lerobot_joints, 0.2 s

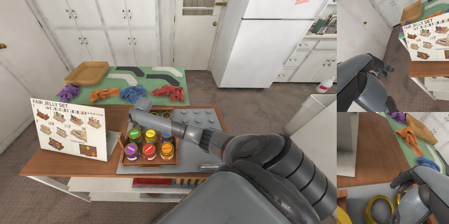R joints 27 29 -34 85 22 -60 29, 654 -174 71, -2 -2 -100, 98 17 -2, 77, tips 17 0 124, 28 93 125, 6 93 124, -13 40 67. L joints -3 65 43 133 77 -103 25, 415 421 444, 0 0 -100, -100 0 0, 96, tips 17 13 122, 29 -106 123, 6 -107 125, -18 -107 121. Torso joints 736. Base. Head -35 46. Camera 116 -46 692, 57 -40 -72, -57 -82 0
{"right_j1.pos": 27.3, "right_j2.pos": 28.8, "right_j3.pos": -34.2, "right_j4.pos": 84.8, "right_j5.pos": 21.9, "right_j6.pos": -60.0, "right_j7.pos": 28.5, "right_grip.pos": 80, "right_thumb_x.pos": 16.8, "right_thumb_y.pos": 0.0, "right_thumb_z.pos": 123.6, "right_index_x.pos": 27.8, "right_index_y.pos": 93.1, "right_index_z.pos": 124.8, "right_middle_x.pos": 5.6, "right_middle_y.pos": 93.4, "right_middle_z.pos": 124.2, "right_ring_x.pos": -13.1, "right_ring_y.pos": 40.1, "right_ring_z.pos": 66.8, "left_j1.pos": -2.6, "left_j2.pos": 65.1, "left_j3.pos": 43.3, "left_j4.pos": 133.3, "left_j5.pos": 77.1, "left_j6.pos": -103.4, "left_j7.pos": 24.6, "left_grip.pos": 100, "left_thumb_x.pos": 16.8, "left_thumb_y.pos": 12.7, "left_thumb_z.pos": 122.0, "left_index_x.pos": 29.1, "left_index_y.pos": -106.0, "left_index_z.pos": 123.5, "left_middle_x.pos": 5.6, "left_middle_y.pos": -106.9, "left_middle_z.pos": 124.6, "left_ring_x.pos": -18.0, "left_ring_y.pos": -107.0, "left_ring_z.pos": 121.0, "t1.pos": 736.3, "forward.pos": 0.0, "left.pos": 0.0, "turn_left.pos": 0.0, "pan.pos": -34.7, "tilt.pos": 46.1}

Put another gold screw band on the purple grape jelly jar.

{"right_j1.pos": 26.7, "right_j2.pos": 28.0, "right_j3.pos": -34.9, "right_j4.pos": 82.4, "right_j5.pos": 21.5, "right_j6.pos": -57.1, "right_j7.pos": 27.9, "right_grip.pos": 84, "right_thumb_x.pos": 16.8, "right_thumb_y.pos": -1.8, "right_thumb_z.pos": 123.6, "right_index_x.pos": 27.7, "right_index_y.pos": 94.5, "right_index_z.pos": 124.8, "right_middle_x.pos": 5.6, "right_middle_y.pos": 95.3, "right_middle_z.pos": 124.2, "right_ring_x.pos": -13.2, "right_ring_y.pos": 40.0, "right_ring_z.pos": 66.3, "left_j1.pos": -2.6, "left_j2.pos": 65.2, "left_j3.pos": 43.3, "left_j4.pos": 133.2, "left_j5.pos": 77.1, "left_j6.pos": -103.4, "left_j7.pos": 24.6, "left_grip.pos": 100, "left_thumb_x.pos": 16.8, "left_thumb_y.pos": 12.6, "left_thumb_z.pos": 122.0, "left_index_x.pos": 29.1, "left_index_y.pos": -106.0, "left_index_z.pos": 123.5, "left_middle_x.pos": 5.6, "left_middle_y.pos": -106.9, "left_middle_z.pos": 124.6, "left_ring_x.pos": -18.0, "left_ring_y.pos": -107.0, "left_ring_z.pos": 121.0, "t1.pos": 736.3, "forward.pos": 0.1, "left.pos": 0.0, "turn_left.pos": 0.0, "pan.pos": -34.7, "tilt.pos": 46.0}
